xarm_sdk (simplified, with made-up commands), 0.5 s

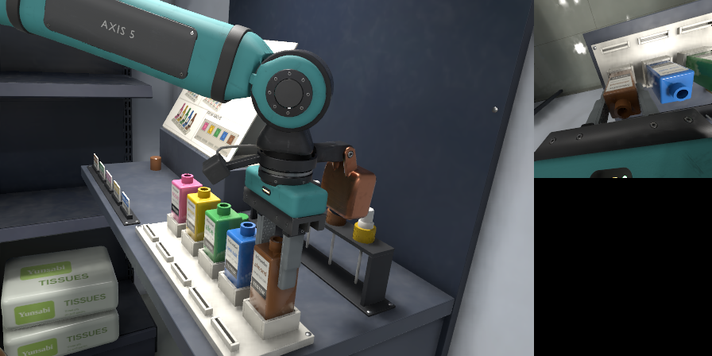R 755 -241 893, 0 0 -100, -38 92 0, 44. Camera 650 -708 1165, 17 94 -31, 99 -15 9
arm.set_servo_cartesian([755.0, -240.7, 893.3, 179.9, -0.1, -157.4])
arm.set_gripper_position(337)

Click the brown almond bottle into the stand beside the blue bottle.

arm.set_servo_cartesian([755.7, -240.9, 883.4, 179.9, -0.1, -157.3])
arm.set_gripper_position(259)
